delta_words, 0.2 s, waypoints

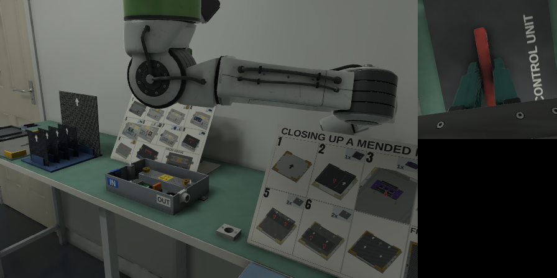R 443 418 802, 36 90 -23, -53 0 -85, 21. Base. Camera 452, 0 29 96, 100 -1 0

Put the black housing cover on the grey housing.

R away 1 close 20 B500500500
